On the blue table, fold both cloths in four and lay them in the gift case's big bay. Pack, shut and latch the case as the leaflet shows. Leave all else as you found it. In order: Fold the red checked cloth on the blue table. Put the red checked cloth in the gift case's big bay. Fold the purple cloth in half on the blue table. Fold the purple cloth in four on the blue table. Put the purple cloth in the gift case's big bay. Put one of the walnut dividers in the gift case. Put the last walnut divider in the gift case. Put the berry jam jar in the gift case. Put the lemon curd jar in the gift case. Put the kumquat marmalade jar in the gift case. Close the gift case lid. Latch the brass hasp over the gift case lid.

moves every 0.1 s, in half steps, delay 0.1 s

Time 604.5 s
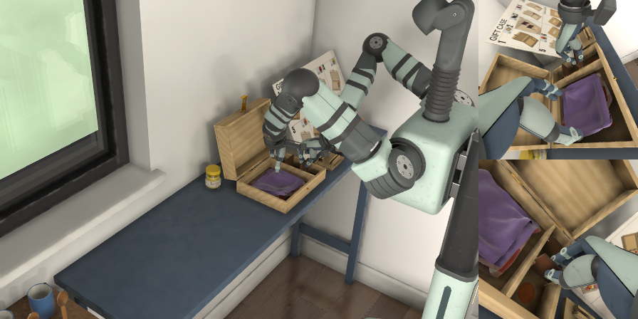C532 R564764671490599506423488563000t513532604i521543606m505545605r491536547e612662681 L537740639500600500484500401062t512498604i520424605m505423605r491466555e540642566

R502510498
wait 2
Rt502509497i498494497m500497498
Rt501503499i499498499m500499499
Rt500499500i500501500m500501500
hold
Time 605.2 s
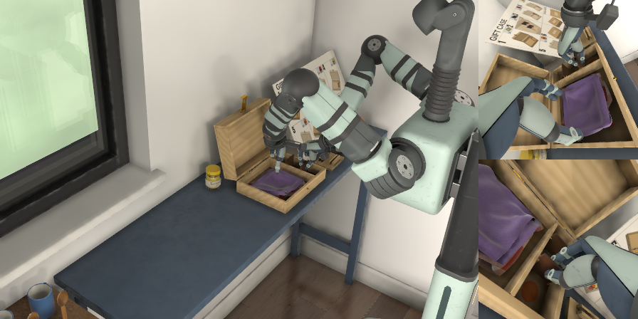C532 R564765670490599506423488563001t513531604i520544606m505546605r491536547e611663681 L537740639500600500484500401062t512498604i520424605m505423605r491466555e540642566

Rt500499500i500501500m500501500
Rt500499500i500501500m500501500
Rt500497500i500503500m500503500
Rt500494500i500508500m500507500r500499502
Rt500491500i500512500m500510501r500498505
Rt500489500i500513500m500511501r500498506
Rt500488500i499512500m500511500r500499505
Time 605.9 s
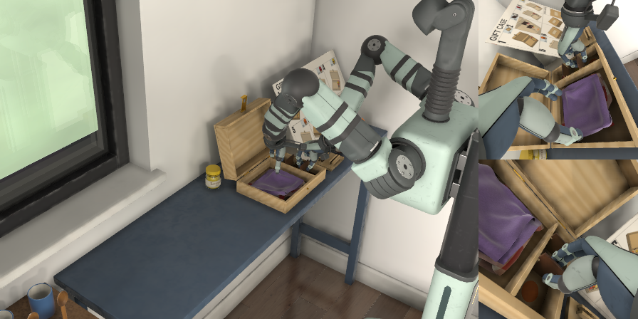C532 R564765670490599506423489563019t513523605i521554606m505555605r491534550e611663681 L537740639500600500484500401062t512498604i520424605m505423605r491466555e540642566

Rt500488500i499511500m500511500r500500503
Rt500488500i500511500m500512500r500500502
Rt500488500i500511500m500512500
Rt500490500i500510500m500510500
Rt500495500
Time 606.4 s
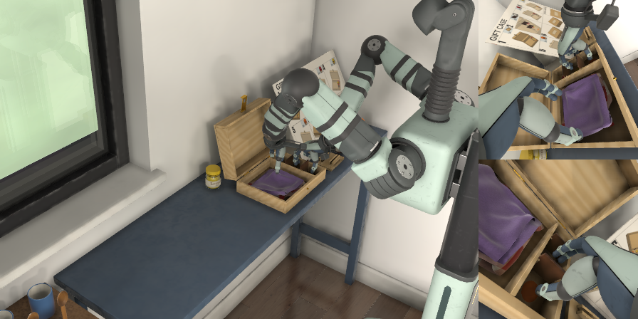C532 R564765670490599506423488563057t513504605i520574606m505574605r491534555e611663681 L537740639500600500484500401062t512498604i520424605m505423605r491466555e540642566

hold
hold
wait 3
R502496500
R502488500
R502474498
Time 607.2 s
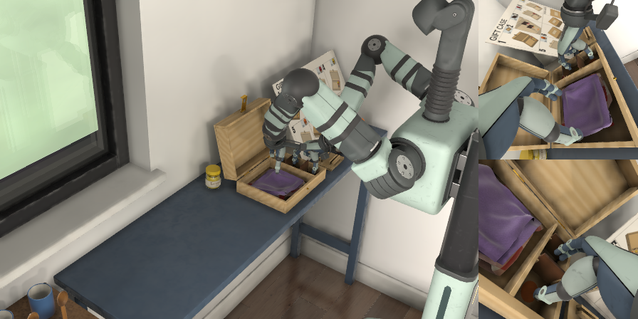C532 R564765671490599506423489563062t513502605i520576606m505577605r491534555e612663681 L537740639500600500484500401062t512498604i520424605m505423605r491466555e540642566

R504458498
R510446503500492498500
R513438511500484498500
R520436518500478498500e592466542
R528440526500472496500
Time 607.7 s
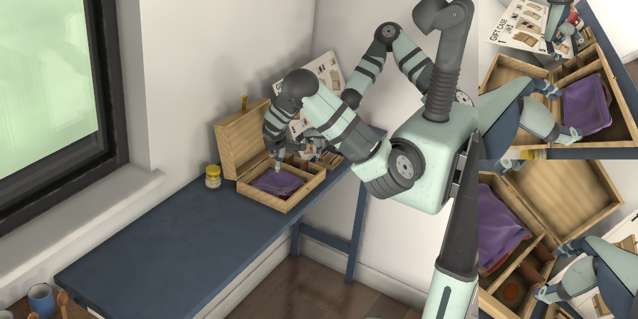C532 R566751672490599505418489557062t513502605i520577606m505577605r491534555e621654683 L537740639500600500484500401062t512498604i520424605m505423605r491466555e540642566

R533454533500466496500
R538468539500464496500
R544482546500466496500
R549492550500466496500
R551498552502466496500
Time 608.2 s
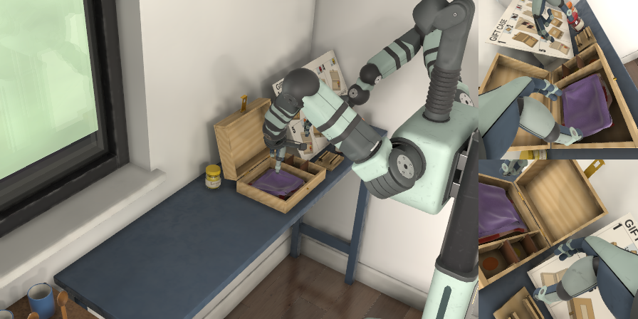C532 R577742685494600502404494526062t513502605i520577606m505577605r491534555e660656697 L537740639500600500484500401062t512498604i520424605m505423605r491466555e540642566

R551500552502466496500
R551498552502466496500
R551498550500466498500e568542500
R551502552500466496500
R553506553502468496500
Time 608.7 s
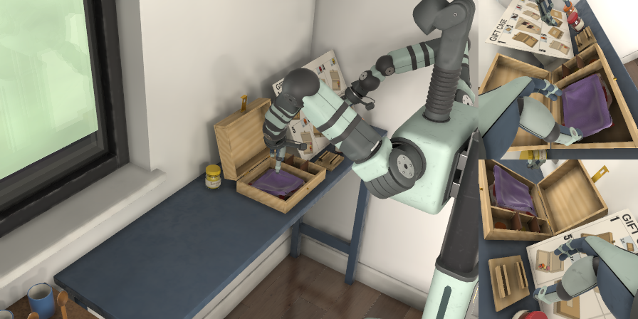C532 R591742700497600500400497494062t513502605i520577606m505577605r491534555e682667698 L537740639500600500484500401062t512498604i520424605m505423605r491466555e540642566

R553510551502470496500
R551516550502474496500
R540516539502480496500
R526512526500488498500
R513506511
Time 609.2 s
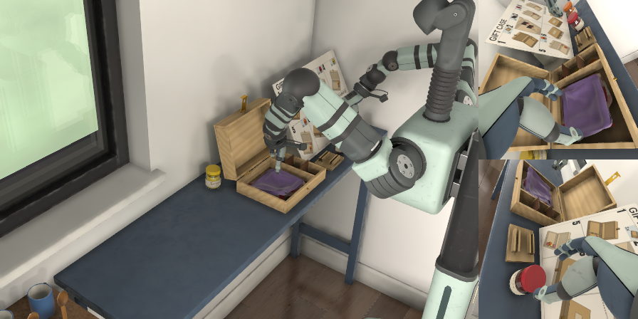C532 R603746712500600500404500473062t513502605i520577606m505577605r491534555e686670697 L537740639500600500484500401062t512498604i520424605m505423605r491466555e540642566

R504500502
R502498498
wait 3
R500498496
hold
hold
R500496496
hold
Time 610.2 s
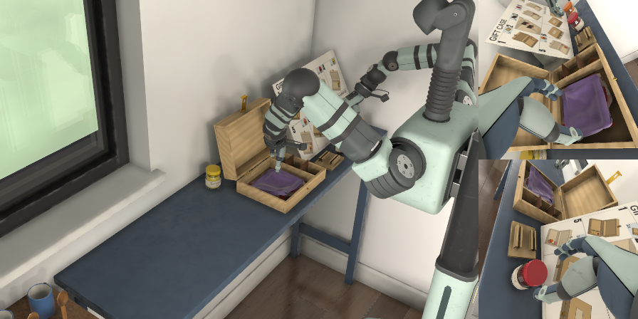C532 R603747713500600500404500473062t513502605i520577606m505577605r491534555e686670697 L537740639500600500484500401062t512498604i520424605m505423605r491466555e540642566

R502498496
R500504496
R498516496
R498528498
R496536498502498500500
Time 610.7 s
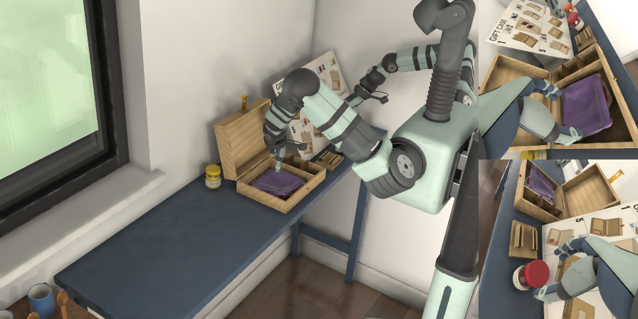C532 R603750712500600499404500473062t513502605i520577606m505577605r491534555e684671698 L537740639500600500484500401062t512498604i520424605m505423605r491466555e540642566

R496538498
R498534498
R502526496
R502518496
R502510498
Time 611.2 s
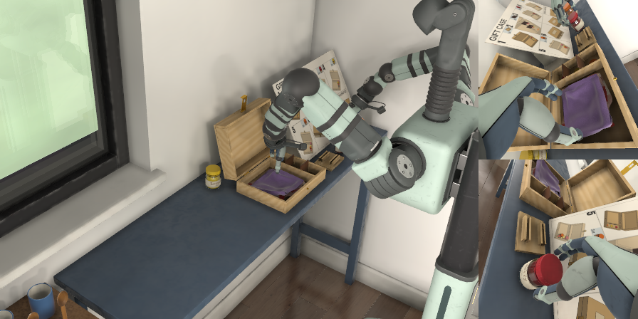C532 R602759712500600500404500472062t513502605i520577606m505577605r491534555e681672700 L537740639500600500484500401062t512498604i520424605m505423605r491466555e540642566

hold
R500500498
hold
hold
Rt500502500i500498500m500497500
Rt500506500i500495500m500493500
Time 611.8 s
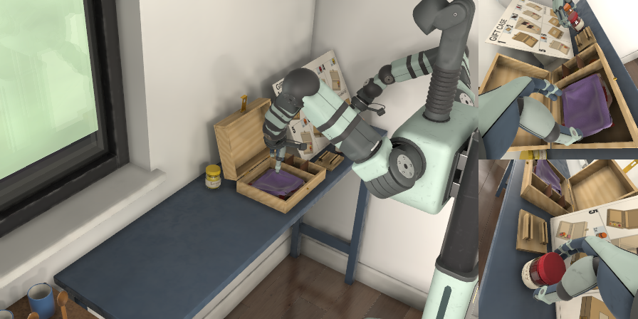C532 R602760712500600500404500472061t513502605i520576606m505576606r491534555e680673700 L537740639500600500484500401062t512498604i520424605m505423605r491466555e540642566

Rt500509500i500492500m500490500
Rt500511500i500490500m500489500
Rt500509500i500491500m500495500
Rt500503500i500496500m500501500
Rt500504499i500499499m500497499
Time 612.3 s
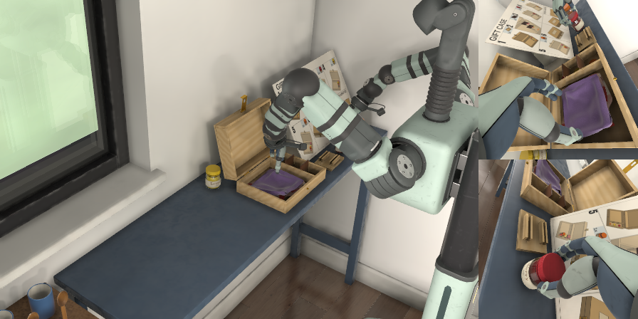C532 R602760712500600500404500472043t512511605i520567606m505567606r491534555e680673700 L537740639500600500484500401062t512498604i520424605m505423605r491466555e540642566

Rt501514498i499494499m500492498r500500498
Rt502523495i499488498m500487497
Rt502524494i499487498r500500498
Rt502526493i499485497m500486496r500500498
Rr500500498
Rt502524495i498486498r500500498
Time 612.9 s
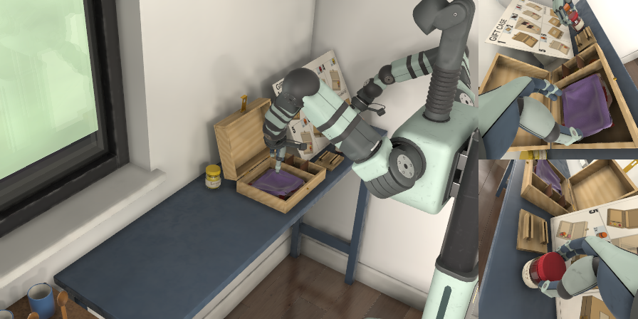C532 R602760712500600500404500472038t513514604i520566605m505564605r491534553e680673700 L537740639500600500484500401062t512498604i520424605m505423605r491466555e540642566

Rt502521495i498488498m500490497r500500498
Rt502518496i498490499m500491498r500501498
Rt502515497i499492499m500493498r500501498
Rt501513498i499493499m500494499r500501498
R502494498t501512498m500495499r500501498
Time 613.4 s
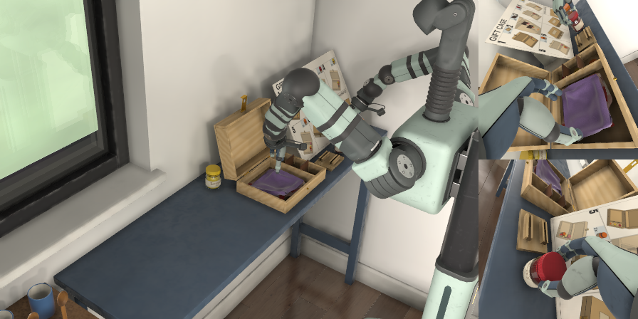C532 R602760712500600500404500472039t513513604i520566605m505563605r491535549e680673700 L537740639500600500484500401062t512498604i520424605m505423605r491466555e540642566

R502488498
R500480496t501513498r500501499
R495464494t501515497i499492499m500494498
R491444491t501516497i499491499
R480428484m500493498e501478494
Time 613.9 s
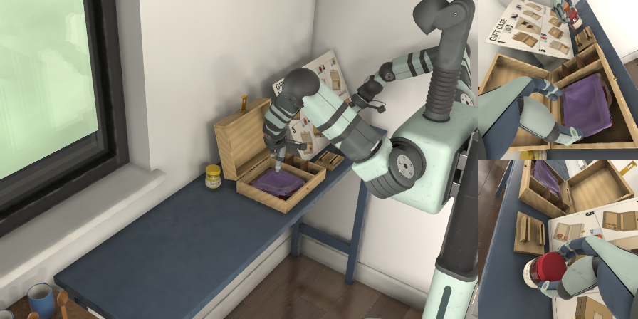C532 R601754712500600500404500472039t513513604i520566605m505563605r491536547e682670699 L537740639500600500484500401062t512498604i520424605m505423605r491466555e540642566

R466422477t501517497e488472495
R451430470t501518497
R436450464
R424472459
R415488454
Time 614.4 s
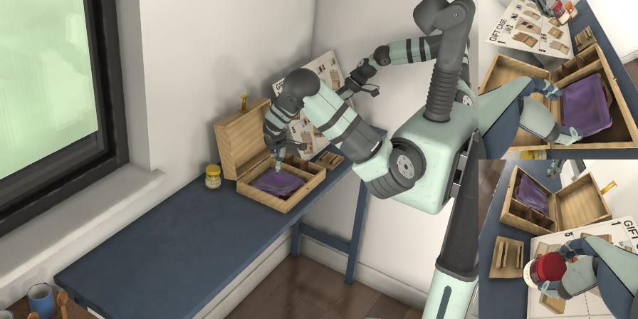C532 R588738705500600501404500472039t513513604i520566605m505563605r491536547e672661698 L537740639500600500484500401062t512498604i520424605m505423605r491466555e540642566

R411494450t501516497
R409496450
R411498452500500500500
R417500453
R426504457e425508491
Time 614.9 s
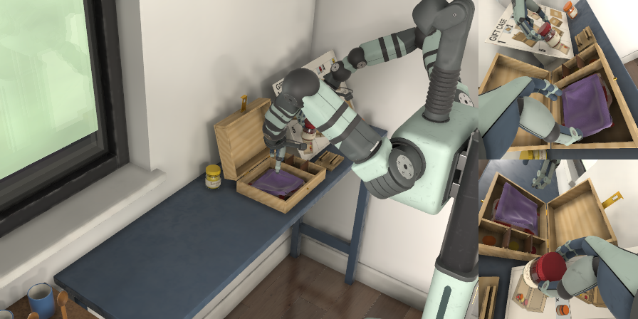C532 R566738693500600500404500472039t513513604i520566605m505563605r491536547e652657697 L537740639500600500484500401062t512498604i520424605m505423605r491466555e540642566

R438512463
R451520472
R460522478
R470520483
R479512488
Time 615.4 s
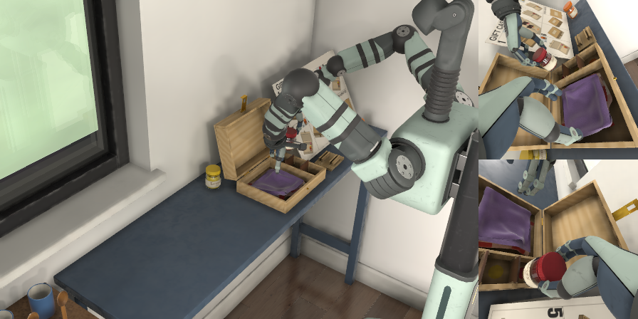C532 R549743684500600500404500472039t513513604i520566605m505563605r491536547e635660694 L537740639500600500484500401062t512498604i520424605m505423605r491466555e540642566

R489506491
hold
hold
hold
hold
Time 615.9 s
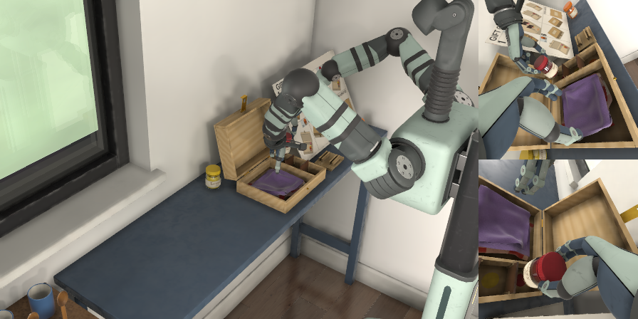C532 R546745683500600500404500472039t513513604i520566605m505563605r491536547e632661694 L537740639500600500484500401062t512498604i520424605m505423605r491466555e540642566

hold
R502498500
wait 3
R500498500500502496500
R498502502499502490500
R496504502499500488500
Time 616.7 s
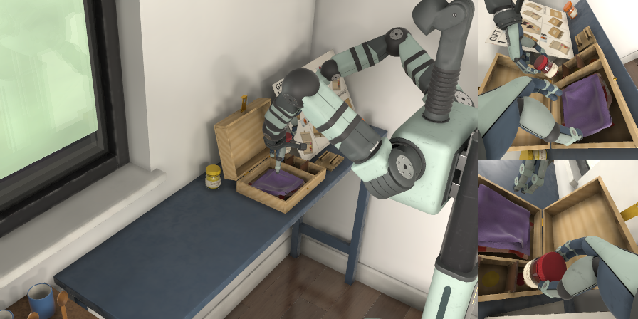C532 R546745683504600500404503473039t513513604i520566605m505563605r491536547e630661693 L537740639500600500484500401062t512498604i520424605m505423605r491466555e540642566

R496504502497500490500
R498500502499500494500
hold
R502496498500500500500
hold
R502500498
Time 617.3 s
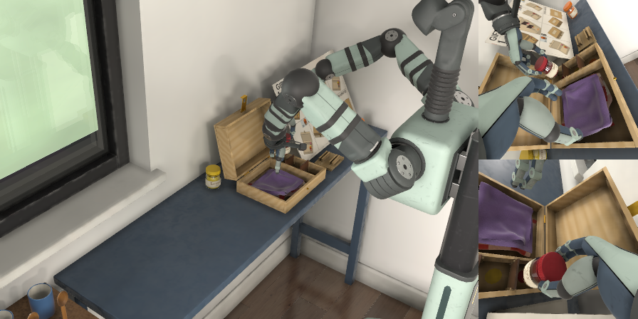C532 R545746684509600499404508472039t513513604i520566605m505563605r491536547e627661691 L537740639500600500484500401062t512498604i520424605m505423605r491466555e540642566

R502506498
R502512498
R502516498
R502518498
R502516498
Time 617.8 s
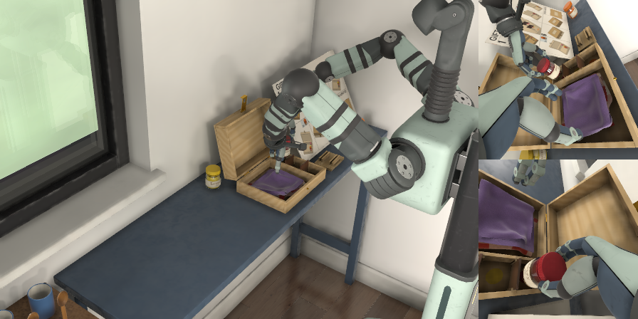C532 R545749684509600499404508472039t513513604i520566605m505563605r491536547e626663692 L537740639500600500484500401062t512498604i520424605m505423605r491466555e540642566

R502514500500500502500
R502508500
hold
hold
R502508498
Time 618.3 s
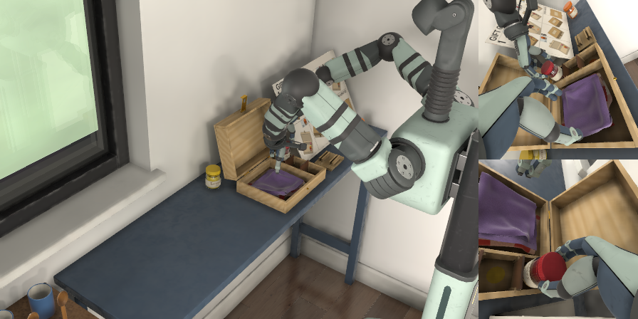C532 R545753684508600498404507472039t513513604i520566605m505563605r491536547e626665692 L537740639500600500484500401062t512498604i520424605m505423605r491466555e540642566

R502518498
R500522498
R500522498
R502518498
R502512498
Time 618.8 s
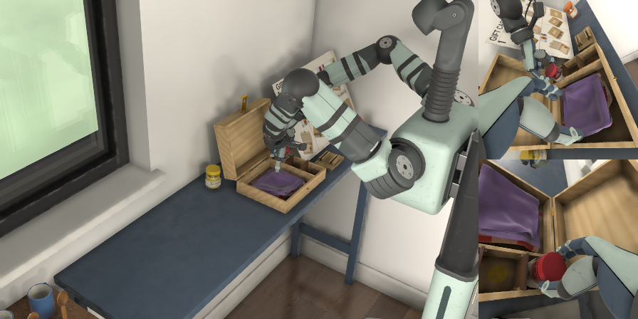C532 R545758684508600498404507472039t513513604i520566605m505563605r491536547e624668693 L537740639500600500484500401062t512498604i520424605m505423605r491466555e540642566

R502506498
hold
hold
hold
Rt500508499i499496499m500497499 L487498491
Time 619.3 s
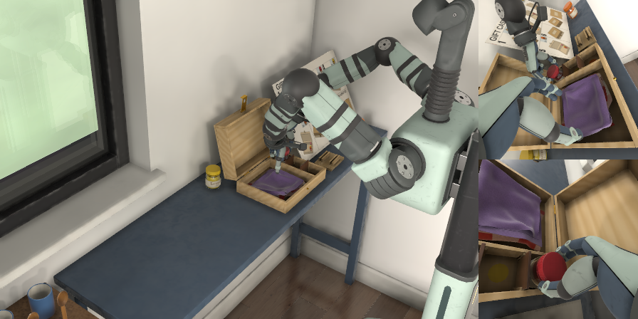C532 R545759684508600498404507472038t513513604i520565605m505563605r491536547e624669693 L537740639500600500484500401062t512498604i520424605m505423605r491466555e540642566

Rt500501500i500501500m500500501 L468496483
Rt500499500m500501500 L443492471
L424488461
R502496498t500499500i500501500m500501500 L414488458500498500500
R502488498t500499500m500502500 L410490462500494498500
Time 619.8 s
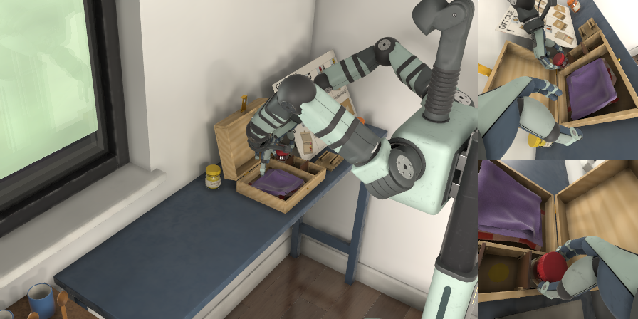C532 R545759684508600498404507472042t512511604i520567605m505564605r491536547e624669693 L520738631500600500485500401062t512498604i520424605m505423605r491466555e536644558

R504470500t500495500i500505500m500506500 L418492477500488496500
R506452501500502500500t500491500i500509500m500511499r500499504 L425496493501482494500
R519442510500506500500t500491500i500510500m500512499r500498505 L433498510501474492500
R532440521500510502500t500494500i500505500m500507500r500498506e543470510 L440500520501468490500
R551448535500514502500t500498500e560476517 L442502525501466488500
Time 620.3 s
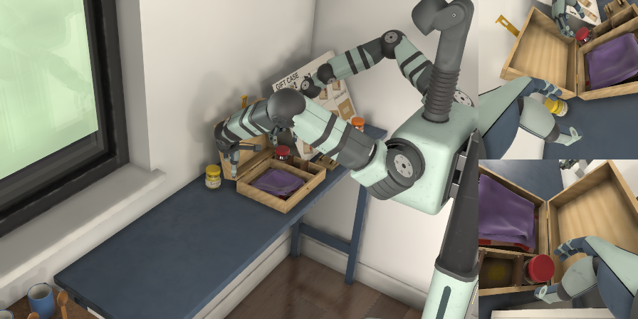C532 R549747686508600498403507477063t512502604i520577605m505577605r491534552e631661693 L499738630508600501505501400062t512498604i520424605m505423605r491466555e531651557

R567462548500518502500m500499500r500500503e572482517 L440502526503466490500
R577482555500520502500e578492519 L440502526501466490500
R582494559502522502500e578502519 L442502527501466490500
R582498561502522502500 L455508536501472492500
R584502563500522502500 L470518547501478494500
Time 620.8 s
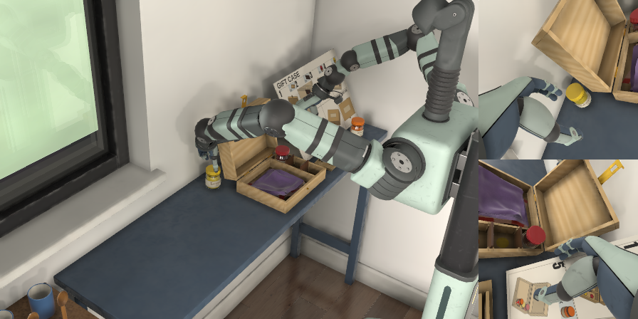C532 R567742700505600499400505494063t512502604i520577605m505577605r491534555e649659698 L484739637517598506533500406062t512498604i520424605m505423605r491466555e528660562

R584500561500520502500 L494528561502486496500
R584500561502520502500 L510532567
R584500559502520502500 L515528557
R584500559500522502500 L513520537500498502500
R584498559502522502500e568538494 L508508517
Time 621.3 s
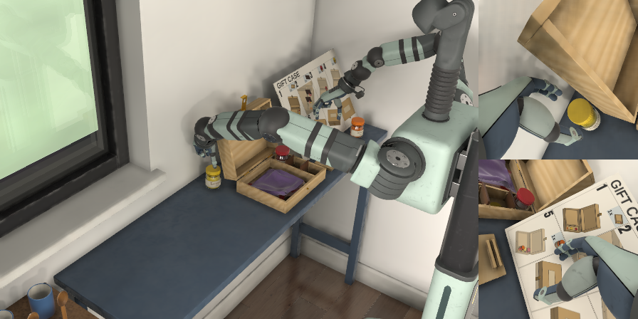C532 R589742718502600499401502514063t512502604i520577605m505577605r491534555e673663699 L483746653519598508541499409062t512498604i520424605m505423605r491466555e528672576

R582498557502520500500
R582502557502520500500 L502498496502500500500
R580506557502520502500
R573514552500516502500
R566522546500512500500e531558493
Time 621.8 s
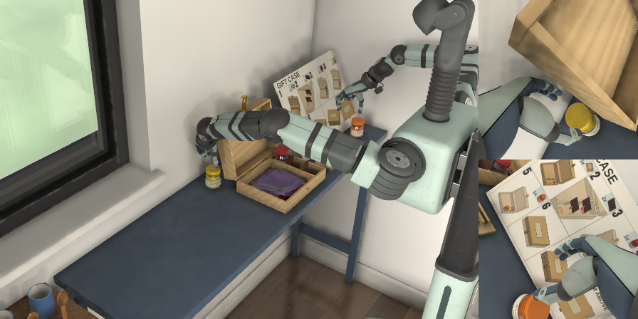C532 R613744736500600500406500534063t512502604i520577605m505576605r491534555e694679695 L484747655519598509542500409062t512498604i520424605m505423605r491466555e529674577

R551520533502508500500
R536516521500506500500 L500500496
R515504509
hold
hold
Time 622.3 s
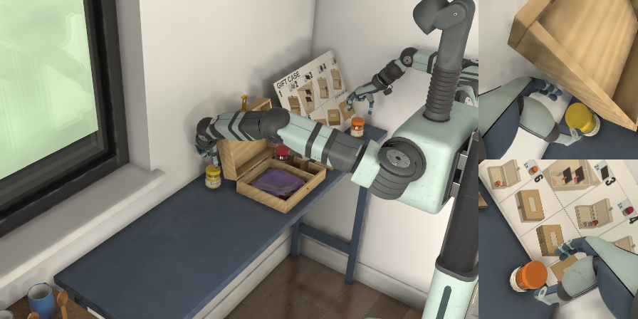C532 R621748742500600500408500538063t512502604i520577605m505576605r491534555e698687694 L484747655519598509542500409062t512498604i520424605m505423605r491466555e529674577

hold
R502498498 L502498498
hold
hold
L500498496
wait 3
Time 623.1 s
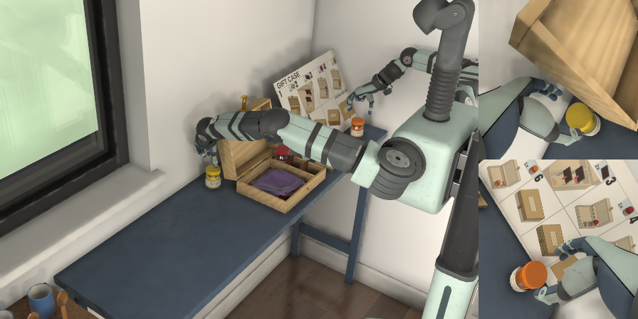C532 R621748742500600500408500538063t512502604i520577605m505576605r491534555e698686694 L484747655519598509542500409062t512498604i520424605m505423605r491466555e529674578

L502512498
L504528500
L506538499
L508540501
L508532499
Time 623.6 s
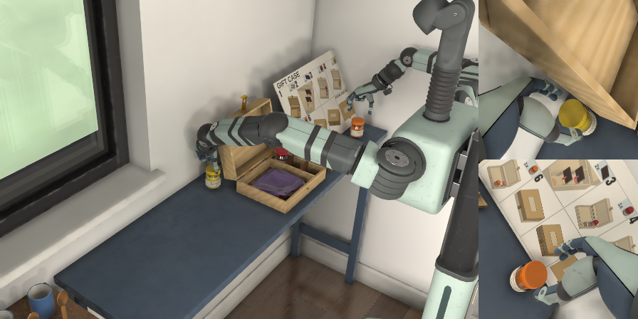C532 R621748742500600500408500538063t512502604i520577605m505576605r491534555e698686694 L484754655519598508542500409062t512498604i520424605m505423605r491466555e528677579

L506522499
hold
hold
L502498496
hold
Lt500497500i500502500m500502500
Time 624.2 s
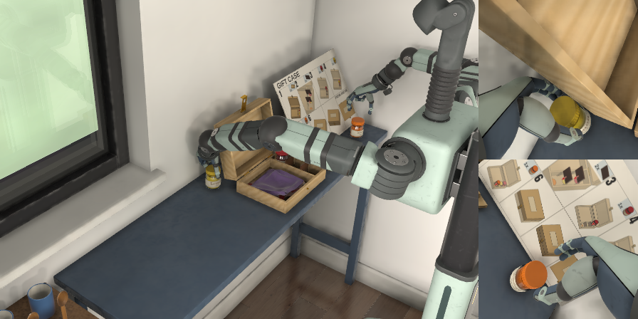C532 R621748742500600500408500538063t512502604i520577605m505576605r491534555e698686694 L485758656519598509542500409061t512498604i520424605m505423605r491466555e528681580

Lt500494500i500505500m500505500
Lt500490500i500508500m500509500
Lt500489500i500510500m500510500
Lt500495500i500505500m500505500
Lt500502500i500505500m500505500
Lt500496500i500502500m500502500
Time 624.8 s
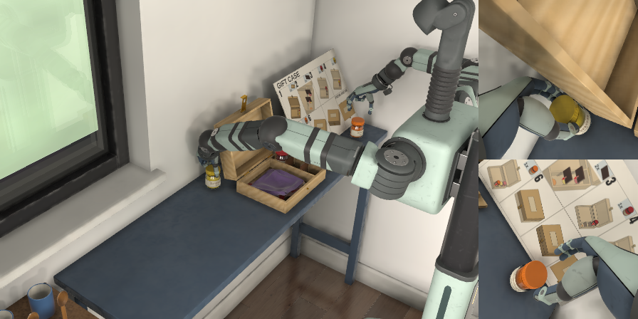C532 R621748742500600500408500538063t512502604i520577605m505576605r491534555e698686694 L485758656519598509542500409044t512490604i520434605m505433605r491466555e528681579

Lt501485498i500506499m500506499r500500498
Lt502474495i499509499m500509498
Lt502473494i499511498m500511497r500500497
Lt502473493i499514497m500513496
Li499515497m500514496r500500498
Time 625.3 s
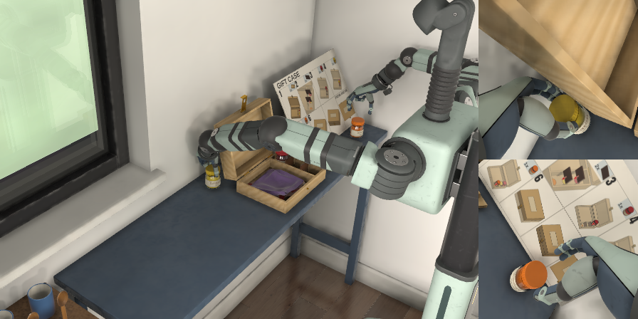C532 R621748742500600500408500538063t512502604i520577605m505576605r491534555e698686694 L485758656519598509542500409040t512487604i520435605m505434605r491466552e528681579

Lt502475494r500500498
Lt502476495i498513498m499512497r500500498
Lt502478495i498512498m499511497r500500498
Lt502480496i498511499m500510498r500499498
Lt502482497i499510499m500509498r500499498
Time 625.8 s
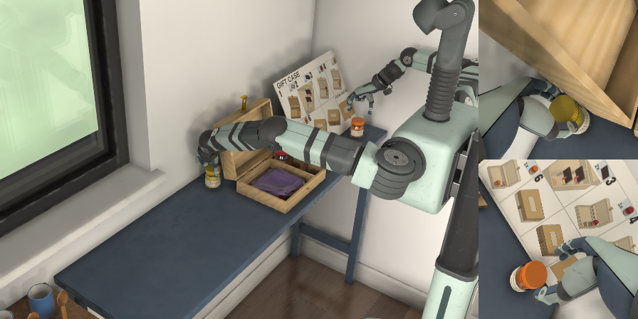C532 R621748742500600500408500538063t512502604i520577605m505576605r491534555e698686694 L485758656519598509542500409040t512487604i520435605m505435605r491466550e528681580

Lt502483497i499509499m500508498r500499498
L500496496t502484497
L497490492r500499499
L495480486t501483497r500499499
L490464477t501481497m500509498
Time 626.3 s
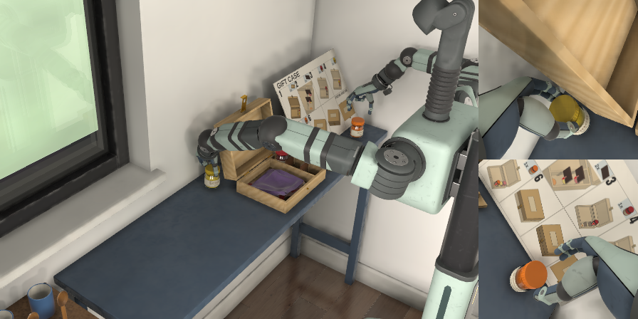C532 R621748742500600500408500538063t512502604i520577605m505576605r491534555e698686694 L485757655519598508542500409040t513488604i520435606m505435605r491464547e528680579

L485450465t501480496i499511498
L489444449m500510498
L496440436
L514444432500504500500
L537454438500508500500
